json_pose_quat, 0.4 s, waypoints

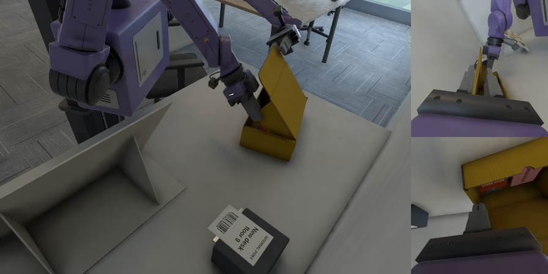R 471 -75 120, 62 -9 -78, 23 97 7, 2. L 496 120 223, -16 -99 0, -74 11 -66, 26. Base. Camera 442 -681 596, -13 70 -70, 97 24 5
{"right": {"position": [0.471, -0.075, 0.120], "rotation": [0.332, 0.120, 0.935, -0.008], "gripper": 0.002}, "left": {"position": [0.496, 0.120, 0.223], "rotation": [0.341, 0.240, -0.664, 0.621], "gripper": 0.026}, "base": [0.000, 0.000, 0.000]}

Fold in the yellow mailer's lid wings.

{"right": {"position": [0.472, -0.075, 0.121], "rotation": [0.328, 0.121, 0.937, -0.009], "gripper": 0.042}, "left": {"gripper": 0.000}, "base": [0.000, 0.000, 0.001]}
